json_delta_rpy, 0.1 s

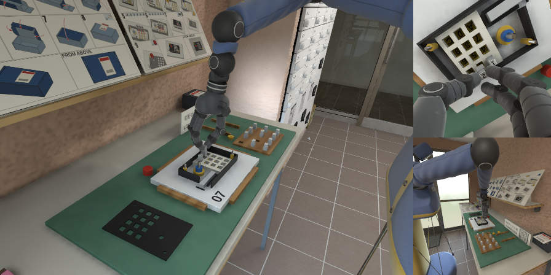R 659 -200 93, 10 10 -99, 57 81 14, 2, tips 0 -13 177, 15 15 178, -15 9 177. Base. Camera 289 493 522, 41 -79 -46, -87 -49 6

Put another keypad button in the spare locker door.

{"arm": {"grip": 0.00}}
